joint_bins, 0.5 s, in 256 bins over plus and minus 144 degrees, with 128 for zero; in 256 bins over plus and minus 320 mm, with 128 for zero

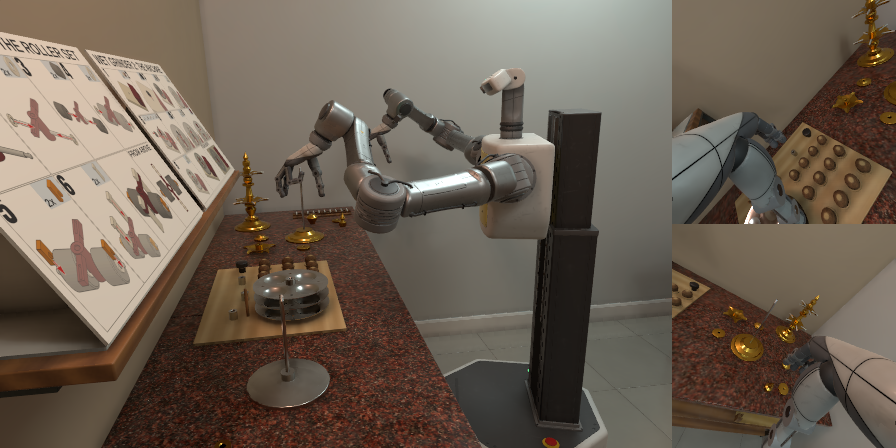R joints 52 84 -15 115 -99 92 -139, 517 -334 285, 0 0 -100, 100 0 0, 104, tips 9 -10 133, 25 112 135, 7 113 135, -11 113 131. L joints 69 59 -38 120 64 -101 65, 640 217 281, 0 0 -100, -100 -1 0, 98, tips 9 5 134, 26 -108 136, 6 -109 135, -11 -43 71. Torso joints 577. Base. Camera 239 1498 558, 22 -94 -27, -97 -22 -5

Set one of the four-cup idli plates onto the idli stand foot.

128 128 128 128 128 128 128 255 128 128 128 128 128 128 128 128 128 128 128 128 116 137 133 130 126 135 130 148 129 121 128 128 135 128 128 135 128 128 128 128 128 128 128 128
